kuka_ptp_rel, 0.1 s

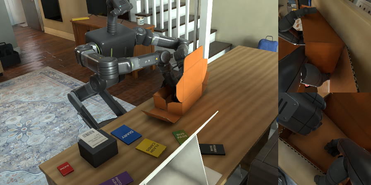R joints 108 18 -94 94 80 -80 62, 507 4 34, -34 -10 -93, 90 25 -36, 74, tips 16 9 124, 21 99 124, 4 96 125, -12 92 122, -28 87 109. L joints 72 52 -65 117 51 -46 -31, 570 130 28, 71 7 -70, -12 99 -1, 0, tips 14 -37 124, 23 -49 125, 6 -50 125, -10 -43 56, -22 -42 51. Torso joints 141. Base. Camera 1282 -980 728, -63 61 -48, 72 69 -6

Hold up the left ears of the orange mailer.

R: PTP_REL {A1 1.79, A2 0.31, A3 0.52, A4 0.28, A5 1.72, A6 -0.55, A7 -1.13}
R: GRIP(79.0)
R: SET_index({index_x 0.0, index_y -5.6, index_z 1.8})
R: SET_middle({middle_x 0.0, middle_y -4.0, middle_z 0.6})
R: SET_ring({ring_x 0.0, ring_y -1.3, ring_z -0.1})
L: PTP_REL {A1 -0.13, A2 -0.03, A3 -0.06, A4 -0.11, A5 -0.07, A6 0.12, A7 -0.03}
L: SET_thumb({thumb_x -2.5, thumb_y 1.1, thumb_z 0.5})
L: SET_middle({middle_x 0.2, middle_y 0.9, middle_z -0.5})
